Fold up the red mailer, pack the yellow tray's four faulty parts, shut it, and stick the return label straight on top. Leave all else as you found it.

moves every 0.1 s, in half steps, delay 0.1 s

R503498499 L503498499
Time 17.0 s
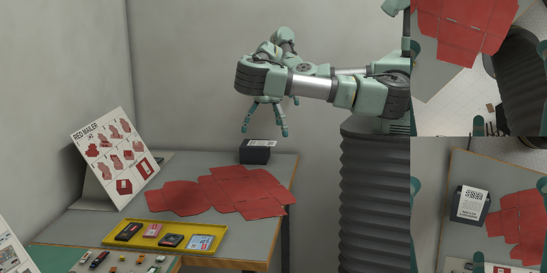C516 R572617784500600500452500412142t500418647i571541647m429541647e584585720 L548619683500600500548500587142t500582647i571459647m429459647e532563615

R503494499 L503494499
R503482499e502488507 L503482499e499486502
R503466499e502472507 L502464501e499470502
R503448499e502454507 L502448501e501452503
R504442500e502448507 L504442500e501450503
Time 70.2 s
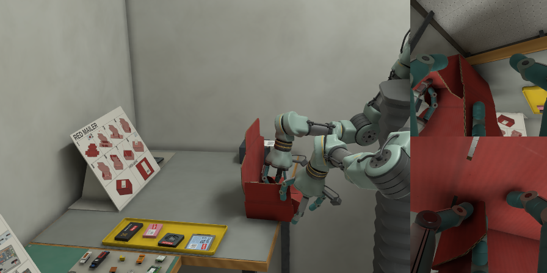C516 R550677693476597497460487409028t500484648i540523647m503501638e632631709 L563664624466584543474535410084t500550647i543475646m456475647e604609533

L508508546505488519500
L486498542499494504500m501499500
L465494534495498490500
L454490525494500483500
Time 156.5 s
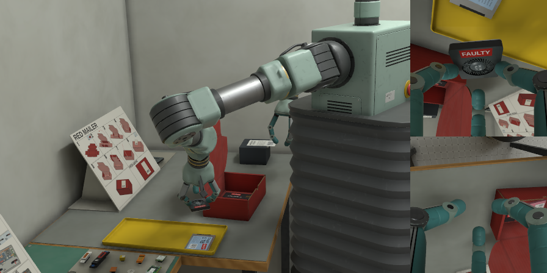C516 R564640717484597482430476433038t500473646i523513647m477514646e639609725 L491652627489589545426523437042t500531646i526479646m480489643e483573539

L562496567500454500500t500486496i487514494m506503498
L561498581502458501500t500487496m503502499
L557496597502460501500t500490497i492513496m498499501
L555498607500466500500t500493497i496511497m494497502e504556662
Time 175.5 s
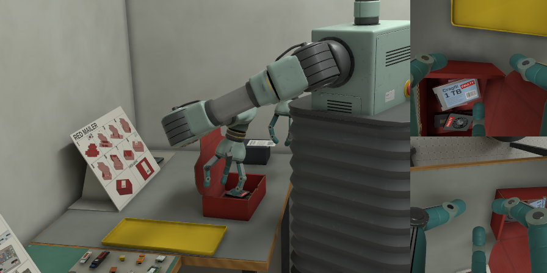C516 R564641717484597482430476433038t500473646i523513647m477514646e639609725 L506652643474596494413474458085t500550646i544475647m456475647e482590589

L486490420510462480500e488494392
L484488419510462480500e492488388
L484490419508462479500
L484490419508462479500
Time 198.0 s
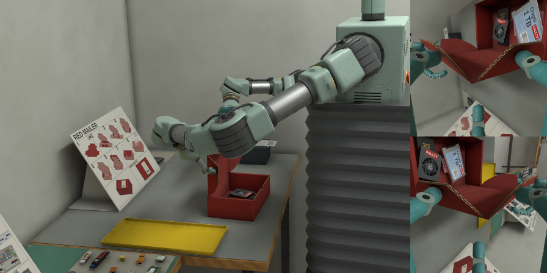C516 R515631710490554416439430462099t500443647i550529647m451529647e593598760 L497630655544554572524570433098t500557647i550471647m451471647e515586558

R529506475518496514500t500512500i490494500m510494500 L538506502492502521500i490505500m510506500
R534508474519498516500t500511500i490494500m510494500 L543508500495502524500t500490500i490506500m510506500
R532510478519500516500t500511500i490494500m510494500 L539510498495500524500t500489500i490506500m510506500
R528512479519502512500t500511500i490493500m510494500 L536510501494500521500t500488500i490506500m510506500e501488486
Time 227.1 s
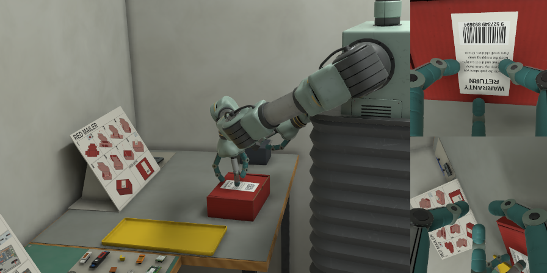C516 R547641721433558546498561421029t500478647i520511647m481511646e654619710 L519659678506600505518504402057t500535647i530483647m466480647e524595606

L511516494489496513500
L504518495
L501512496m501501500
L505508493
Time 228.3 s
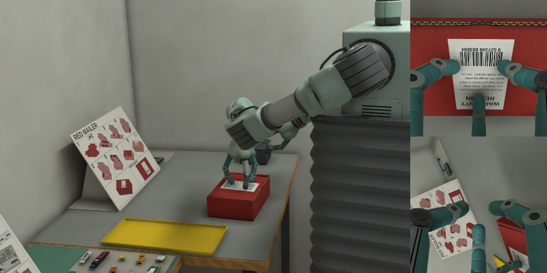C516 R547641721433558546498561421029t500478647i520511647m481511646e654619710 L524662676499600500520500402053t500535647i530483647m470483646e526597606

L507494494
L514484491m500499501
L521486489
L526494489
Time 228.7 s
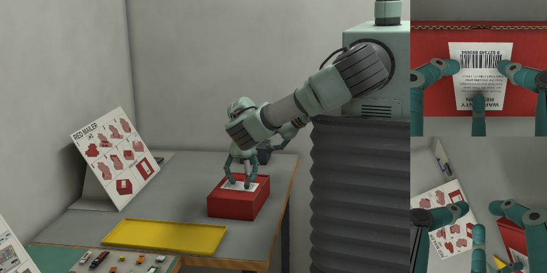C516 R547641721433558546499561421029t500478647i520511647m481511646e654619710 L526660675500600500520500402053t500535647i530483647m470483647e525597605

L523508490
L514516492
L504514495
hold
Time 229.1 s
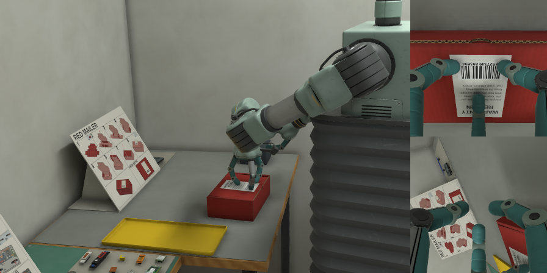C516 R547641721433558546498561421029t500478647i520511647m481511646e654619710 L529662675499600500520500402053t500535647i530483647m470483646e526599604

hold
Rt500496500i503502500m496502500 L501482496t500504500i503498500m496498501
Rt500487500i511506500m489506500 L501458492t500512500i512493500m487492501
Rt500480500i518510500m482510500 L492434476502502501500t500520500i518489500m480488500e468480477
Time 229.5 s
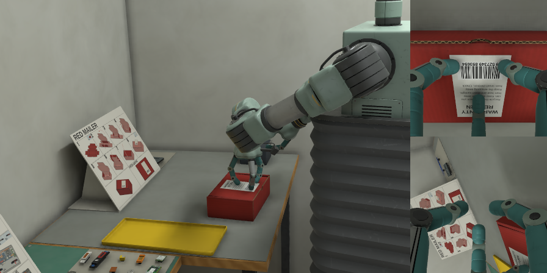C516 R547641721433558546499561421037t500473647i523513647m477513646e654619710 L529659674500600500520500402062t500539647i534481647m466480647e525597604

Rt500475500i522513500m478513500 L484428453507504503500t500517500m485491500
Rt500478500i520512500m480512500 L473442421510508506500
L463460396514512508500
Rm493504500 L458474381514514508500
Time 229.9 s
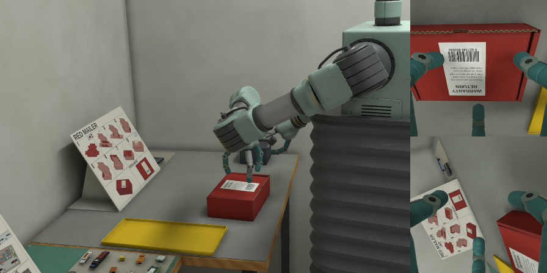C516 R547641721433558546499561421091t500446647i546527647m454527647e654619710 L524649662496600506515507401095t500556647i548472647m452472647e514596589

L455476378516514508500e455512360
L458478381515514510500e469512359
L459478385513514510500e481510362
L464480398512512509500
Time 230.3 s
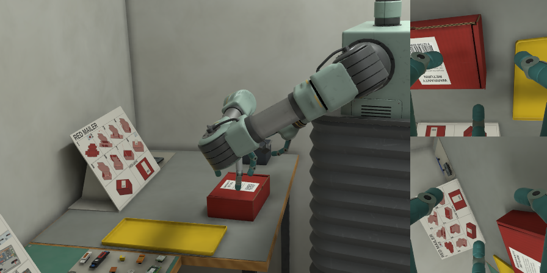C516 R547641721433558546499561421096t500444647i548528647m452528647e654619710 L516645641491598517505517402096t500556647i548472647m451472647e507597563

L472484418510510506500
L483490449
hold
hold
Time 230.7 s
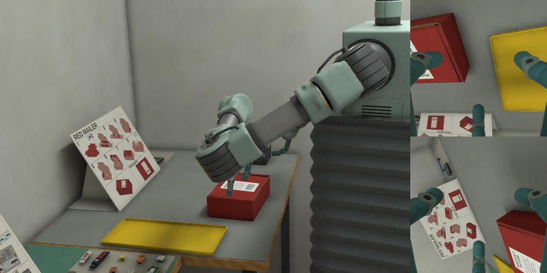C516 R547641721433558546499561421096t500444647i548528647m452528647e654619710 L512643630489597522500522403096t500556647i548472647m451472647e507597549

hold
hold
hold
R503494497
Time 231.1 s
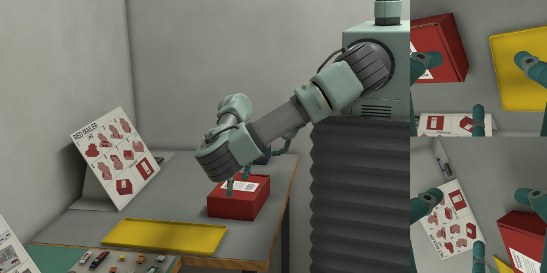C516 R547641721433558546499561421096t500444647i548528647m452528647e654619710 L512643630489597522500522402096t500556647i548472647m451472647e507597549

hold
hold
hold
hold
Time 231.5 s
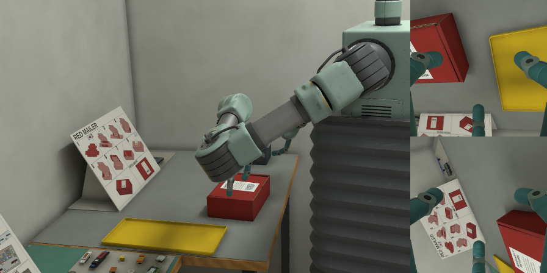C516 R547641721433558546499561421096t500444647i548528647m452528647e654618710 L512643630489597522500522402096t500556647i548472647m451472647e507597549

hold
hold
hold
hold
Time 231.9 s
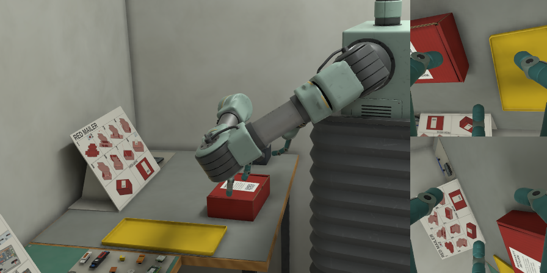C516 R547641721433558546499561421096t500444647i548528647m452528647e654618710 L512643630489597522500522402096t500556647i548472647m451472647e507597549

hold
hold
hold
hold
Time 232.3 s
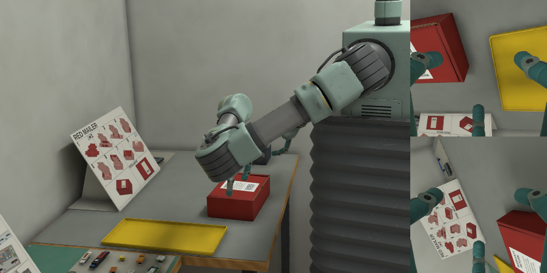C516 R547641721433558546499561421096t500444647i548528647m452528647e654618710 L512643630489597522500522402096t500556647i548472647m451472647e507597549

done
